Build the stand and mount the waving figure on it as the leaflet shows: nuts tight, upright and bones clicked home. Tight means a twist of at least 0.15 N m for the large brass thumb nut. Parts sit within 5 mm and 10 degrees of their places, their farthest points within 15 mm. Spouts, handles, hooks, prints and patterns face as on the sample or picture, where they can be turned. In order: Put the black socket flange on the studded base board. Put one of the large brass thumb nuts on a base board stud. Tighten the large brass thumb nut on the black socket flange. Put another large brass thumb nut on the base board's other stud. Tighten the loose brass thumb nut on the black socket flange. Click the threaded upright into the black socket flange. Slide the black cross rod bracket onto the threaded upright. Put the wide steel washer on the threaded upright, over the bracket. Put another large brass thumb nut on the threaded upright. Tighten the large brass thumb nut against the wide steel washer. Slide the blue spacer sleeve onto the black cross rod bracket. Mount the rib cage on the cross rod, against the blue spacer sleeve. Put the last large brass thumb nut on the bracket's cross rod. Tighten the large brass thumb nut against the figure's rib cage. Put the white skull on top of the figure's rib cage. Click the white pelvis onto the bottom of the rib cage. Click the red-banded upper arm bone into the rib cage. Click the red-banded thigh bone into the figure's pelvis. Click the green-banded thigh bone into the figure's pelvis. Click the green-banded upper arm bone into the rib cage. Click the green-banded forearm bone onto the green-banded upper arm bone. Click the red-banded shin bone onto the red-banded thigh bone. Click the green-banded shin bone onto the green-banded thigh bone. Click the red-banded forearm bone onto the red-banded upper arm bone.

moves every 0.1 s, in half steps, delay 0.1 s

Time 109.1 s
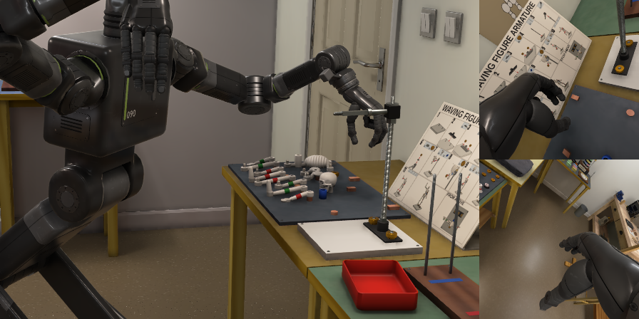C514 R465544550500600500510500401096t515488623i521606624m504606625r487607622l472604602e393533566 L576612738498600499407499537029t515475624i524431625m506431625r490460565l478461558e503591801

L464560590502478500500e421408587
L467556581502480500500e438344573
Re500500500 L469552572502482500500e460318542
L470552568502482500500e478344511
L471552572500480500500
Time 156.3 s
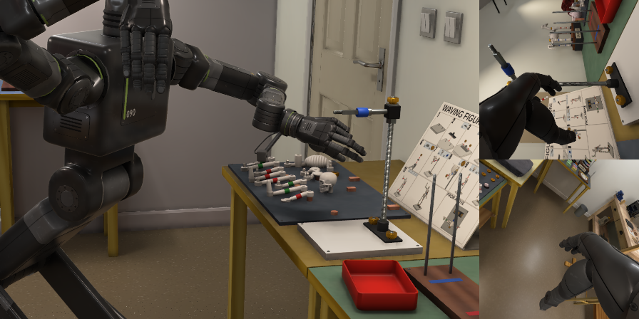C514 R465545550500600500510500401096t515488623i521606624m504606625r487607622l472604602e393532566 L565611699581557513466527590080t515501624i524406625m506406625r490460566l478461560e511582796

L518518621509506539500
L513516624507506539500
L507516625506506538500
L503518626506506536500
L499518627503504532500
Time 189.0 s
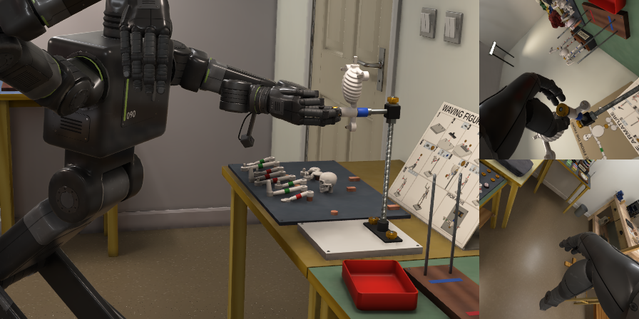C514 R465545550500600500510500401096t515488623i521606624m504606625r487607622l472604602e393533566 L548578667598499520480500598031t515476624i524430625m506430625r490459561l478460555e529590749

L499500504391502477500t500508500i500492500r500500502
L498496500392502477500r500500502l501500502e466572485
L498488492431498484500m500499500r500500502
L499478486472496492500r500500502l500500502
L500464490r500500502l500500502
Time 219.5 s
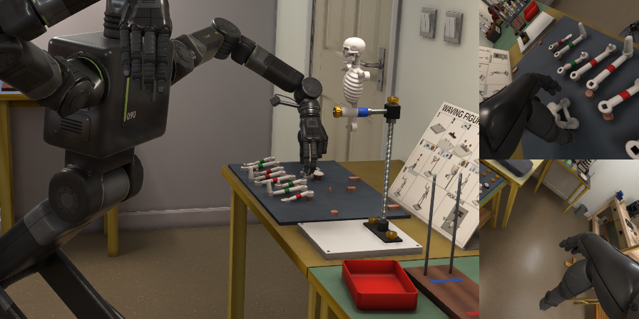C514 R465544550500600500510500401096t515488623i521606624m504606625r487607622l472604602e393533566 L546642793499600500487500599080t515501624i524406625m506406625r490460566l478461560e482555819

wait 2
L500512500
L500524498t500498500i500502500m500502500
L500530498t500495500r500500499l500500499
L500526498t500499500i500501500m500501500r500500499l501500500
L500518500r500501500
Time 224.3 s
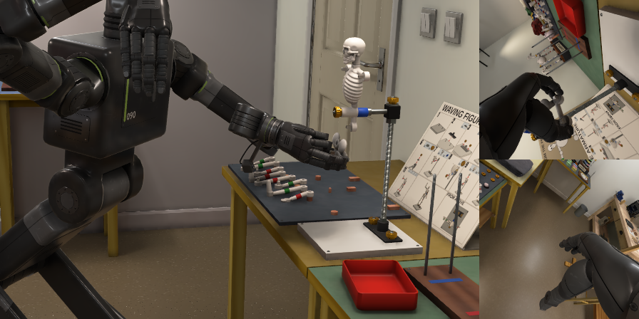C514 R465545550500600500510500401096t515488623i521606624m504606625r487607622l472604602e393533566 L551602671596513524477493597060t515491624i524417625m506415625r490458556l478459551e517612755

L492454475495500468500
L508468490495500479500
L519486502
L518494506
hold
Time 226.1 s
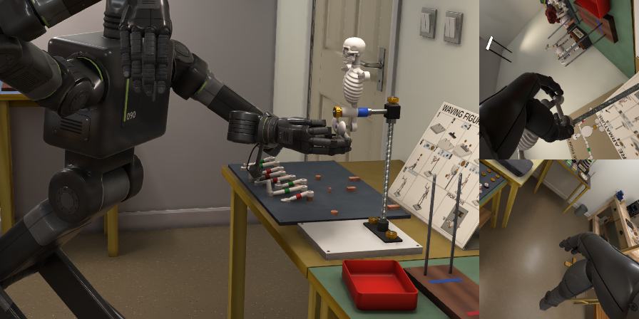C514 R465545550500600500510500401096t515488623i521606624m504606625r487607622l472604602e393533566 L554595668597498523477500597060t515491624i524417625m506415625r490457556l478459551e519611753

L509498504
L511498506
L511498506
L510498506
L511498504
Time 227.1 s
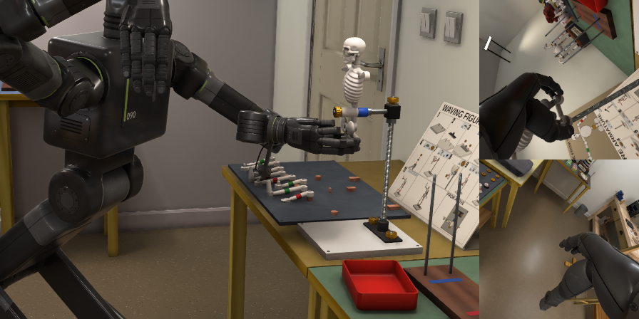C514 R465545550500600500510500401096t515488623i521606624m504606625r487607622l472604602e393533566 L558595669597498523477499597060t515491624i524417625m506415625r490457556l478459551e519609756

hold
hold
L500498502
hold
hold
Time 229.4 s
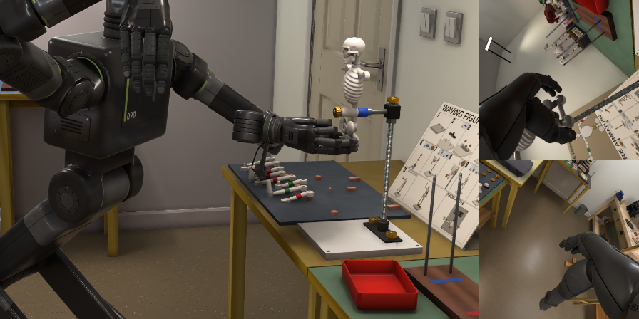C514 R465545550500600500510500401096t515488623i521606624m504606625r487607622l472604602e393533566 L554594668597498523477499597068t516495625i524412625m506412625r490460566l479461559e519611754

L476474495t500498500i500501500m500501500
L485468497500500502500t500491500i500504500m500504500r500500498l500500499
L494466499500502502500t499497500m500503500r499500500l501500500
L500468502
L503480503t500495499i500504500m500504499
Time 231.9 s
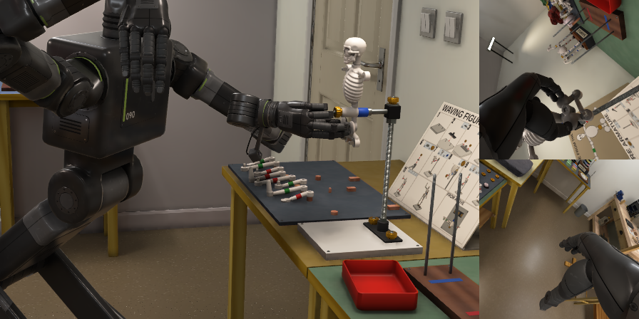C514 R465545550500600500510500401096t515488623i521606624m504606625r487607622l472604602e393533566 L553586667598500521479499598047t515485624i524423625m507423625r491460566l479461560e521608751

L516500507
hold
L516500507t500498500
L514500507
Lt500497500m500500502
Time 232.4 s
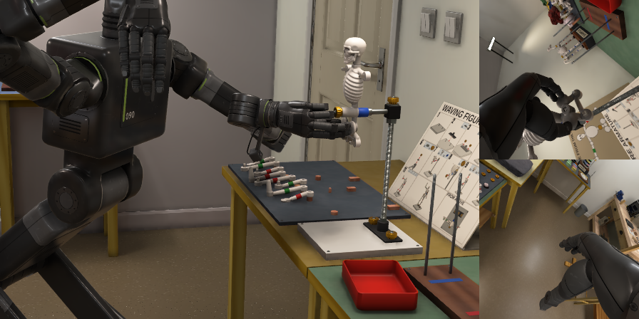C514 R465545550500600500510500401096t515488623i521606624m504606625r487607622l472604602e393533566 L553586667598500521479499598047t515484624i524423625m507422625r491460566l479461560e521608751

hold
Lm499500502
L512500508t500499500i500503500m499503501
L497500505500496502500i500505500m500505500
L480506502501496504500i500505500
L473530508501492514500i500505500m500506499e493514479
L473554518500488527500t500497500i500501500m500502500
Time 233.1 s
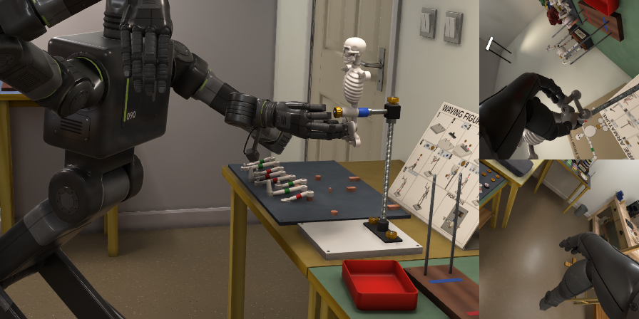C514 R466545550500600500510500401096t515488623i521606624m504606625r487607622l472604602e394533566 L550589668597504524476497597041t515484624i524428625m506428625r491460566l479461560e520610749

L485572536500484537500t501488499i500504499m500505499r499500498l500500498
L499582551499484541500t500496500i500502500m500503500r499500500l500500501
L515582566497484544500t500496500r500500501l500500501
L523576577496484546500t500496500i500502500m500502500r500500501l500500501
L529564586493486544500t501487497i499506498m500506498r500500497l500500498e482496576
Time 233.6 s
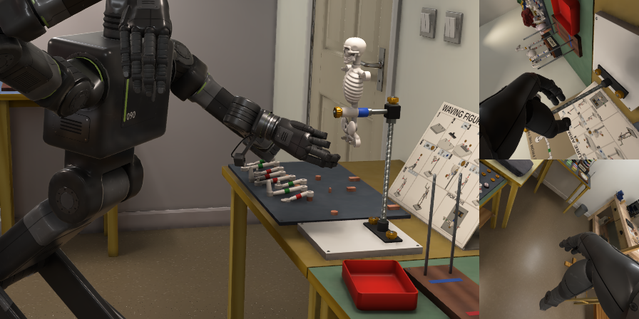C514 R465545550500600500510500401096t515488623i521606624m504606625r487607622l472604602e393533566 L551610682585538536466488593029t516476624i524432625m506432625r490460566l479461560e514616758

L531554594493488544500t500499500i500501500m500501500r500499500l500500499
L531542602491488545500i500498501m500497501r500500501l501500500
L524534607487488544500m500496501l500500501
L513528616486490540500l500500501
L504524622486490538500
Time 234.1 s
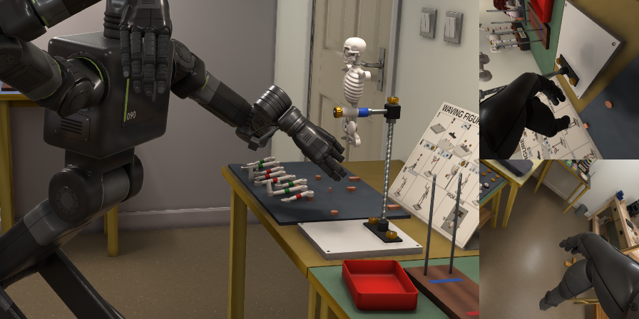C514 R465545550500600500510500401096t515488623i521606624m504606625r487607622l472604602e393533566 L557623709560570539462482591028t515474624i523432626m506431625r490460566l478461559e507609784

L494518624483490536500
L487516619485490532500
L484510596487494523500
L486506565491496514500
L487504552492494512500
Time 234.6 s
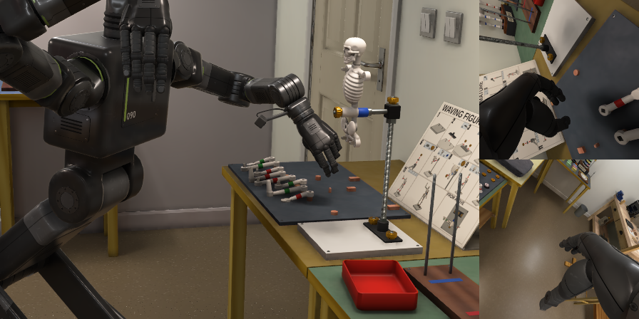C514 R465544550500600500510500401096t515488623i521606624m504606625r487607622l472604602e393533566 L553627735539586532461484591028t515474624i523432626m506431625r490460566l478461560e493586811

L488504550494496511500
L486504548494496510500e491308514
L480506558492496512500e488296492
L476506575489494515500
L473506584487492515500
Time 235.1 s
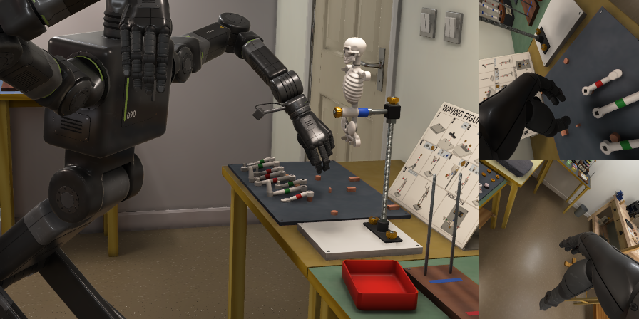C514 R465545550500600500510500401096t515488623i521606624m504606625r487607622l472604602e393533566 L548630750527592528459485590028t515474624i523432626m506431625r490460566l478461560e488542813

L476504575488492513500
L480504566492494508500e483426471
L483504561493494508500e466480503
L481504555492494508500e448522532
L473508565488494511500e432540544
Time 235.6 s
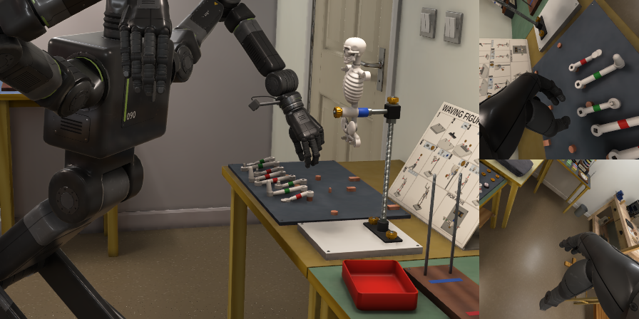C514 R465545550500600500510500401096t515488623i521606624m504606625r487607622l472604602e393533566 L543631767518596522454489588028t515474624i523432626m506431625r490460566l478461560e478529812

L465510583487492513500e427536539
L461512593485492516500e427534532
L459512593483490514500e428540528
L460514589483490514500e435542522
L466514577484492512500
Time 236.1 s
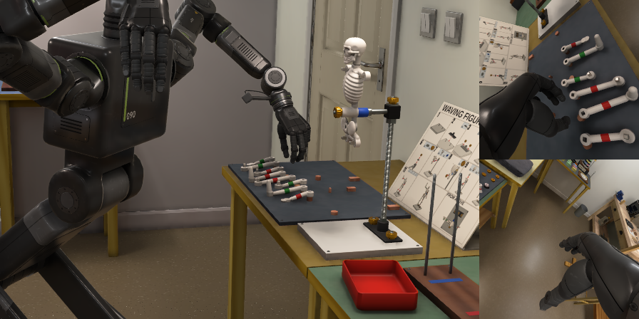C514 R465545550500600500510500401096t515488623i521606624m504606625r487607622l472604602e393533566 L533634790505600508448496585028t515474624i523432626m506431625r490460566l478461560e460540821

L473516561486494509500e468538513
L483522536491494506500e482532510
L493522516497496505500e497524507
L498514502e504510501
hold
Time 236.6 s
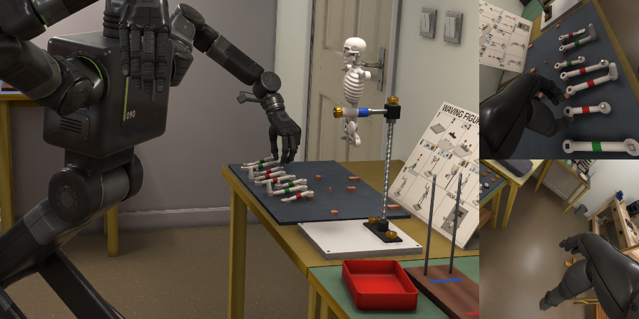C514 R465544551500600500510500401096t515488623i521606624m504606625r487607622l472604602e393533566 L528639799500600501444500583028t515474624i523432626m506431625r490460566l478461560e455546823

hold
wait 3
L502500498
hold
hold
hold
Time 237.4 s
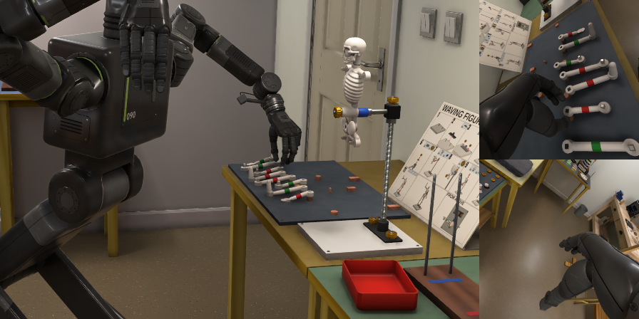C514 R465544550500600500510500401096t515488623i521606624m504606625r487607622l472604602e393533566 L528639798500600501445499583028t515474624i523432626m506431625r490460566l478461560e456546823

L502512498
L502524498t500499500i500501500m500502500
L502528498t500496499i500503499r500500499l501500499
L500524498t500499500i500501500r500499500l501500500
L500514498r500499500
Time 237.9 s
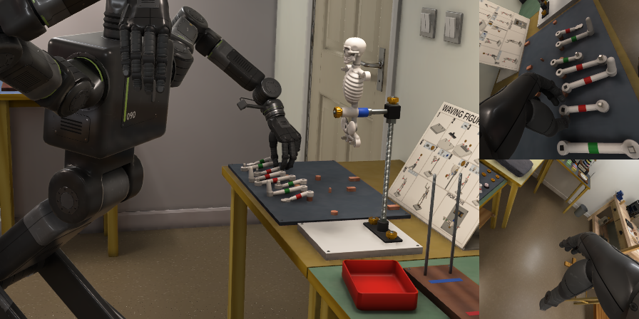C514 R465544550500600500510500401096t515488623i521606624m504606625r487607622l472604602e393533566 L528645798500600501445499583024t516472624i523434625m506433625r490460566l479461559e458549823

Lr500500501
hold
Lt500498500i500503500m500502500
Lt500496500i500506500m500504500
Lt500496500m500504500r500500499
Lt500496500i500506500m500505500
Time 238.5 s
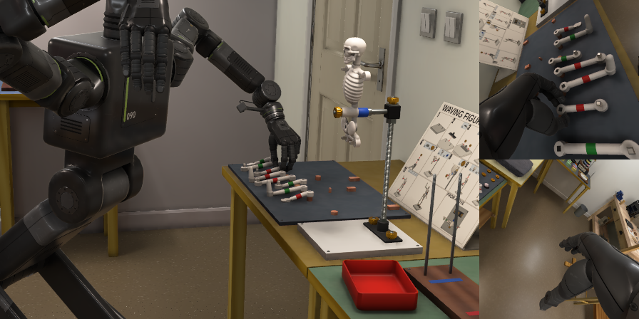C514 R465544550500600500510500401096t515488623i521606624m504606625r487607622l472604602e393533566 L528645798500600501445499583018t515470624i523438626m506436625r490460566l479461560e458549823

Lt500496500i500506500m500505500
Lt500501500i500502500m500505500
Lt500494499i500503499m500502499l500500499
Lt501487496i499505498m500503498r500500497l500500498
Lt501483495i499506497m500504497l500500497
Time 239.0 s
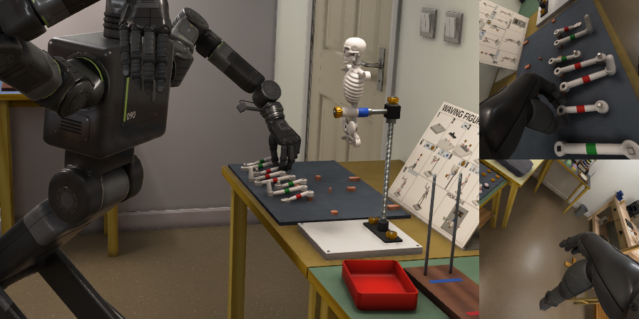C514 R465544550500600500510500401096t515488623i521606624m504606625r487607622l472604602e393533566 L528645798500600501445499583014t515469624i524441626m506439625r490460565l479461559e458549823

Lt501485495m499506497r500500497
Lt501485496i498509497m499508497r500500497l501499497
Lr500500497
Lm500508497r500500497l501499498
L502496498t502484495r500500497l500500498
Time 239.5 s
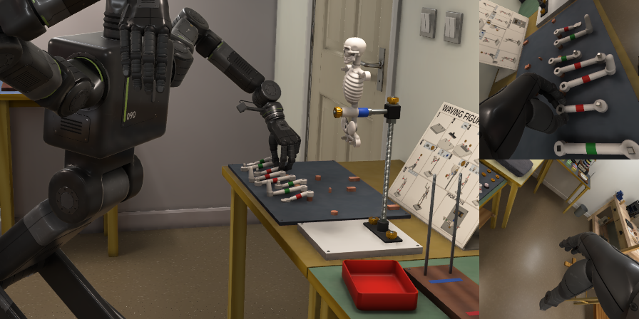C514 R465544550500600500510500401096t515488623i521606624m504606625r487607622l472604602e393533566 L528645798500600501445499583012t515468624i523441625m506439625r490460560l479460555e458549823

L502480498i499509497m500508497l500500498
L503462493500502500500t502483494r500499498l500500498
L512452469503504497500l500499498
L523450438507506492500
L535454408508508490500r499499499l500499499
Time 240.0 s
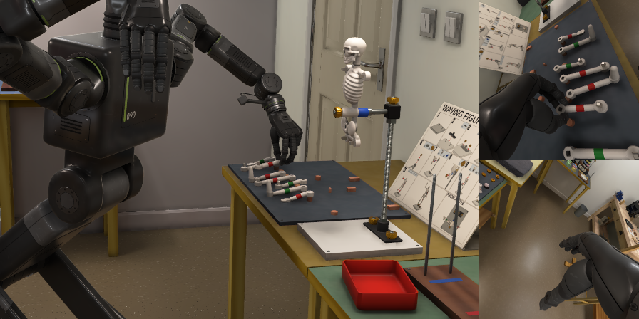C514 R465544551500600500510500401096t515488623i521606624m504606625r487607622l472604602e393533566 L531637792502600503447499584012t515467624i524442625m506439625r490459557l479459551e457545822

L542462391508508488500
L544472382507508486500
L543480380507508486500m500509496r500499499e577470479
L537486389505506487500e584470471
L533490399503504487500e578478471
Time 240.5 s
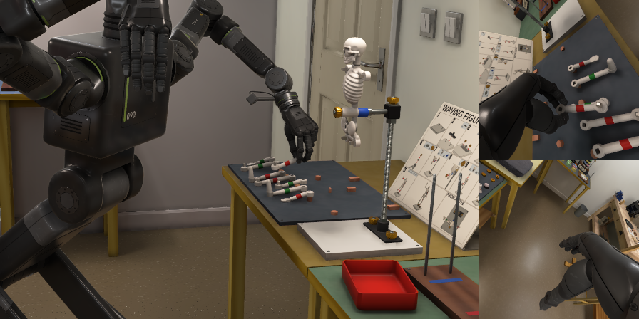C514 R465544550500600500510500401096t515488623i521606624m504606625r487607622l472604602e393533566 L541630764514598510452498588012t516467624i524442625m506439625r490458556l478459551e473537817

L528492406503504487500e567498477
L525494409501506487500e554536492
L524494415501504487500
L526494414503504485500
L528492404502504483500
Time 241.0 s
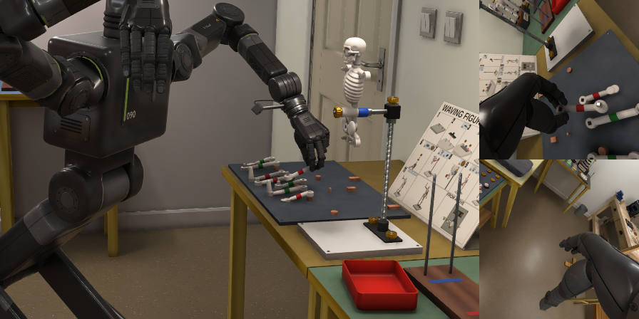C514 R465545550500600500510500401096t515488623i521606624m504606625r487607622l472604602e393533566 L548629740525596512456501590012t516467624i524442625m506439625r490458556l478459551e487551816

L527492392502502479500e548700475
L525492382503502477500e557706440
L518490375504502472500e562680409
L509486371504500471500e561646388
L500484371501500467500
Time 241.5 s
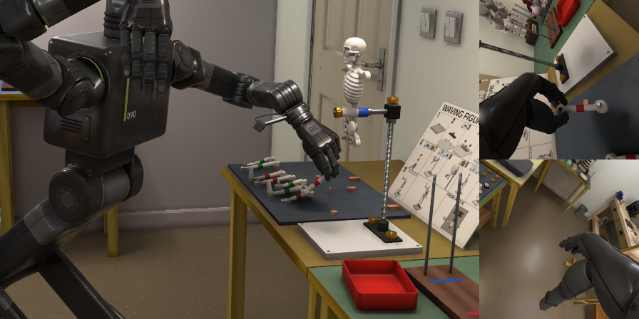C514 R465545550500600500510500401096t515488623i521606624m504606625r487607622l472604602e393533566 L554626710545588513458507591012t516467624i524442625m506439625r490458556l478459551e501598799

L491478377500498463500
L484472381500498461500
L479462388497498460500
L477452395497496458500
L475438403494496456500
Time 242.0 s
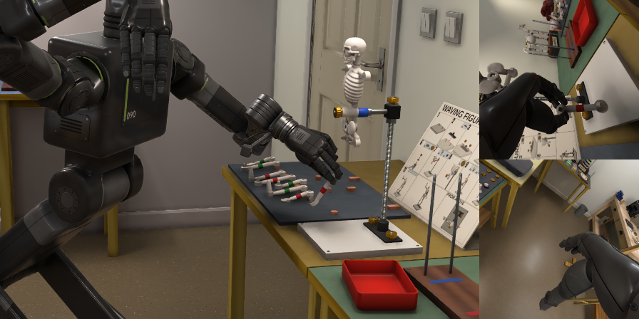C514 R465545550500600500510500401096t515488623i521606624m504606625r487607622l472604602e393533566 L551617679572568514461522589012t516467624i524442625m506439625r490458556l478459551e509618767

L476426411493496457500
L483414422491496459500e521502399
L487406431491494461500e525488407
L493398442491494461500e524478415
L499394451492494463500e523470425
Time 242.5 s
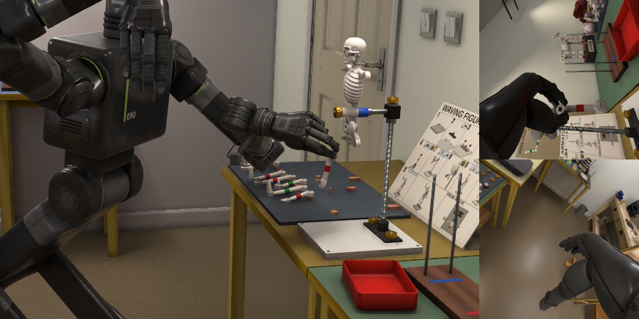C514 R465545550500600500510500401096t515488623i521606624m504606625r487607622l472604602e393533566 L547594659591539514469542585012t516467624i524442625m506439625r490458556l478459551e513619741

L504390464492494463500e525464437
L507388474490492463500e525458447
L509394486490490465500
L511406495493490469500
L513422503494492473500
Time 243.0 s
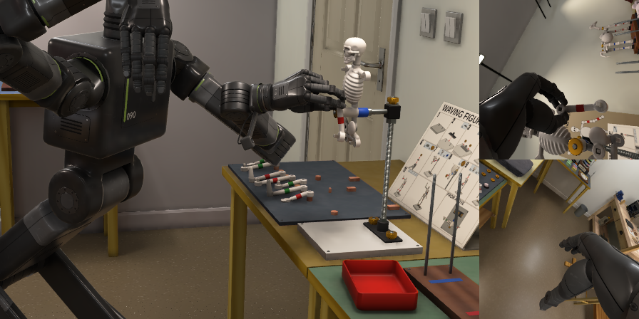C514 R465545550500600500510500401096t515488623i521606624m504606625r487607622l472604602e393533566 L550566652597511520477556580012t516467624i524442625m506439625r490458556l478459551e519609728

L513438505495494477500
L520462508497496486500
L523482509499498494500
L516496509
hold
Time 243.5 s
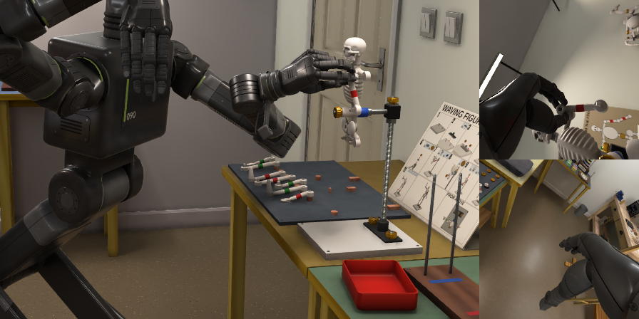C514 R465545550500600500510500401096t515488623i521606624m504606625r487607622l472604602e393533566 L554557653597501523481560578012t516467624i524442625m506439625r490458556l478459551e522605728

hold
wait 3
L499498504t503483495i497509497r500499499e505494503
L497496507
L497496507
hold
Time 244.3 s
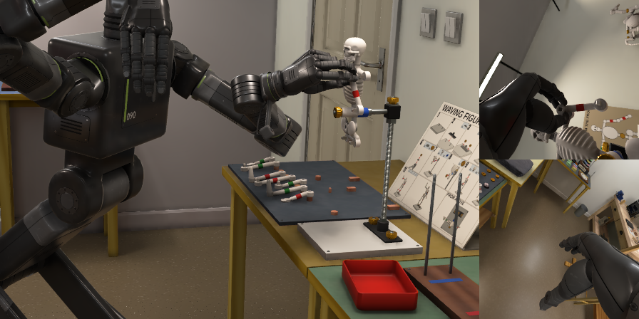C514 R465545550500600500510500401096t515488623i521606624m504606625r487607622l472604602e393533566 L554557654597501523481560578012t517468624i523441626m506440625r490457556l478459551e522604729

hold
hold
L501496504505500503500
L505496505511500506500t500483494
L508496507510500506500
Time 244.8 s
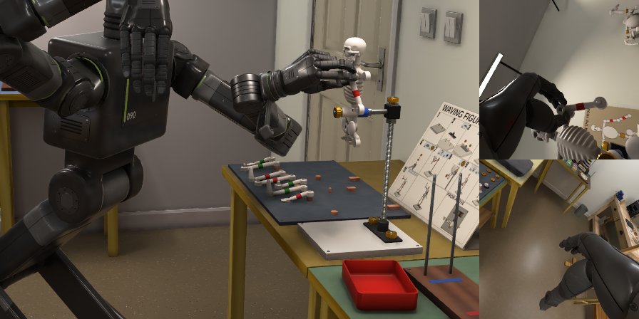C514 R465545550500600500510500401096t515488623i521606624m504606625r487607622l472604602e393533566 L554557654597501523481558579012t517468624i523441626m506440625r490457556l478459551e523604729

L510498506
L510498506
L510498506
L510498506
L510498506
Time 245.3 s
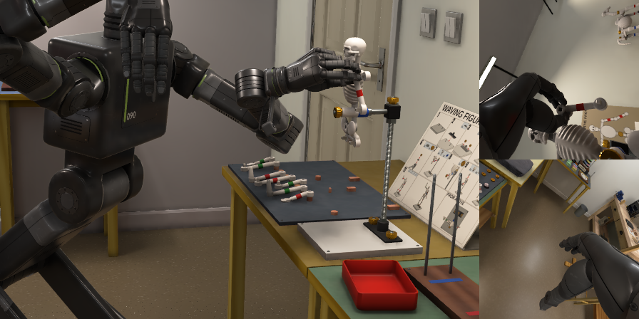C514 R465545550500600500510500401096t515488623i521606624m504606625r487607622l472604602e393533566 L557557655597503523479555581012t516468624i523441626m506440625r490457556l478459551e523603730

hold
hold
hold
hold
hold
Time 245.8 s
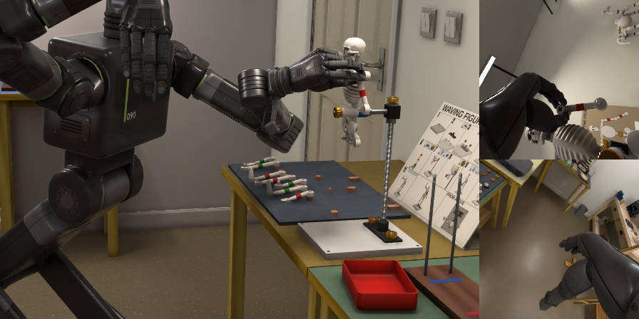C514 R465545550500600500510500401096t515488623i521606624m504606625r487607622l472604602e393533566 L558557655597503523479555581012t516468624i523441626m506440625r490457556l478459551e523603731

L500498502498500498500t500482493
L503498503t500480493i499511496m500510496
L512498508498500498500
L519498512
L517498511
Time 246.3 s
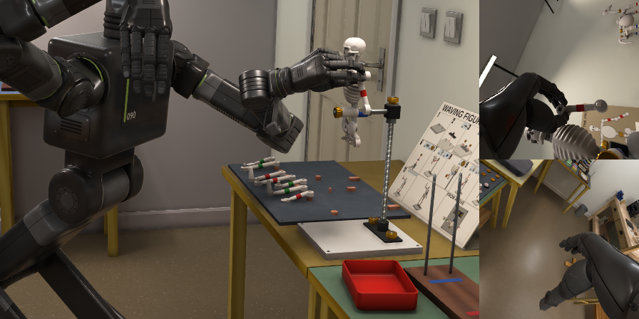C514 R465545550500600500510500401096t515488623i521606624m504606625r487607622l472604602e393533566 L559557655597502522480556580012t516468624i525442625m507440625r490457556l478459551e523603732

hold
hold
L503500505
L495500503
L495498503t501482494i497509497m499509496
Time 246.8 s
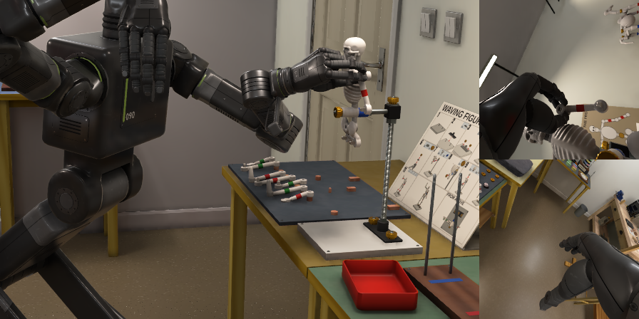C514 R465545550500600500510500401096t515488623i521606624m504606625r487607622l472604602e393533566 L559557655597502523480557580012t516467624i525442625m507439625r490457556l478459551e523603732

hold
hold
L497498505
Lt501487496i498507498m499507497
Lt500496499i500503499m500503499
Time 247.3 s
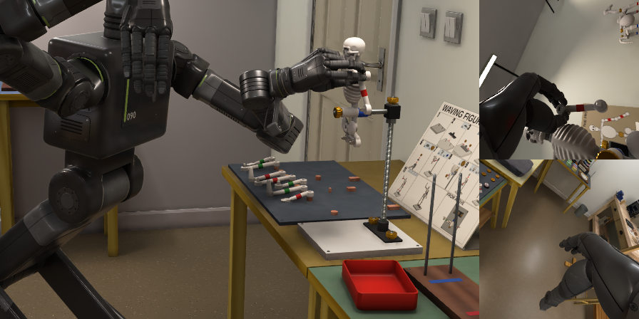C514 R465545550500600500510500401096t515488623i521606624m504606625r487607622l472604602e393533566 L559557655597502523480556580013t516468624i524440626m507438626r490457556l478459551e523603732

Lt500501500i500500499m501500500
Lt500501500i500499500m500499500
Lt500502500i499498500m500499500
Lt500502500i499498500m500498500
Lt500503500i500497500m500497500
Lt500502500
hold
Li500498500r500501502l500501502
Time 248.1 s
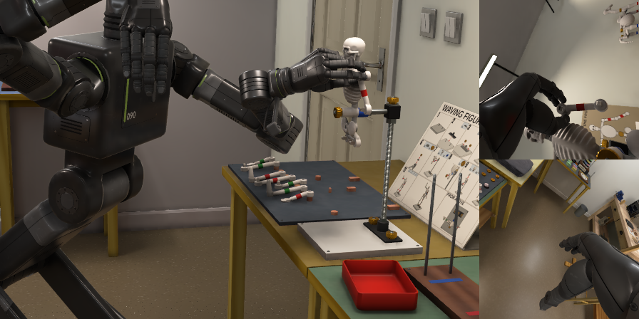C514 R465545550500600500510500401096t515488623i521606624m504606625r487607622l472604602e393533566 L559557656597502523480556580022t516471624i524435626m507434626r490457556l478459551e523603732

L496498501t500502500i500497499m500499499r500502506l500502505
L483500498500500502500t500503500i500496499m500498499r500501505l500501504
L468508493501502504500i500498500m500499500r500501503
L462530486505508513500t500502500i500498500m500498500r500502503l500500502
L468556485509514525500r500502504e489518494
L473582488512516534500r500501503e486524509
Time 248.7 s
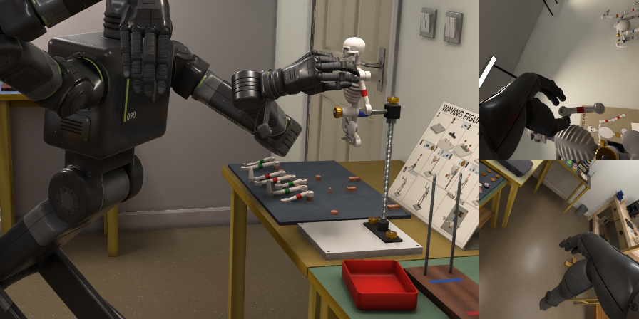C514 R465545550500600500510500401096t515488623i521606624m504606625r487607622l472604602e393533566 L553561653598508520479553582028t515474624i524431625m507432625r490460563l478460556e521606729

L479600496514518538500r500500502l501500502
L484608512515518540500r500499501
L490608529515518540500r500499501
L493604544515518540500l500500501
L498600556515516540500e488516587
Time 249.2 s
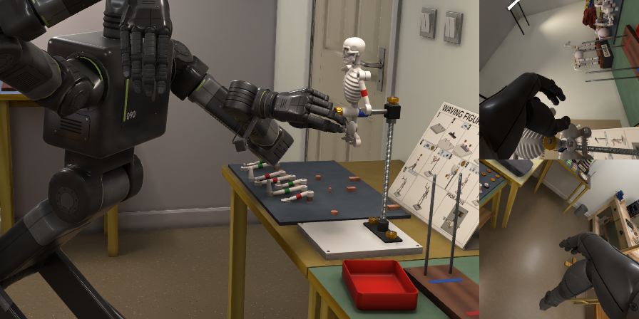C514 R465545550500600500510500401096t515488623i521606624m504606625r487607622l472604602e393533566 L548589654592539507478534592029t515475624i524431625m507431625r490460566l479460558e516615742

L502596567515516540500
L505588577513514540500
L505580589513514540500
L507570597511514541500
L507558607511512541500
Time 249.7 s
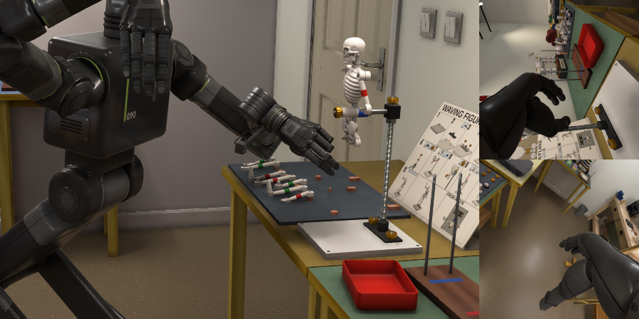C514 R465545550500600500510500401096t515488623i521606624m504606625r487607622l472604602e393533566 L549614673574568503483515597029t515475624i524431625m507431625r490460566l478460559e512613770

L506548613509510539500
L503536618506508538500
L499530625506508536500
L493524628505506534500
L490522631505504532500
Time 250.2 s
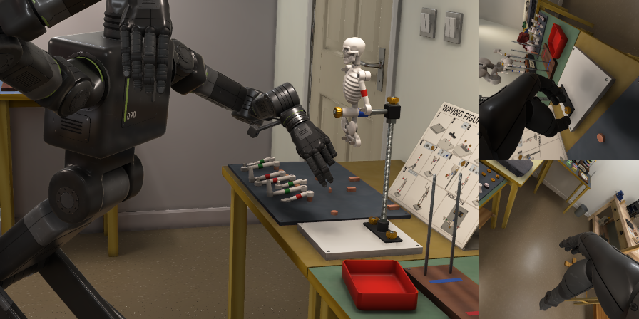C514 R465545550500600500510500401096t515488623i521606624m504606625r487607622l472604602e393533566 L549626703548588503489503599029t515475624i524431625m507431625r490460566l478460559e501592802

L486520630503502530500
L481516627502502526500
L479514628502502526500
L479514628501500524500e450366517
L479514629499500523500e447400512
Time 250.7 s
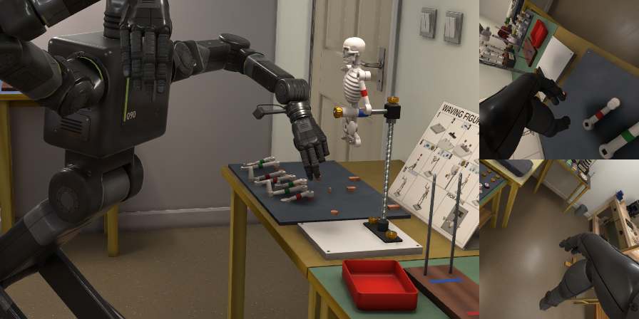C514 R465545550500600500510500401096t515488623i521606624m504606625r487607622l472604602e393533566 L544631737526597504491498600029t515475624i524431625m507431625r490460566l478460559e486554817

L477514628497500523500
L475512620495502524500
L476514606495502522500
L480514588496502519500
L485514571497502515500
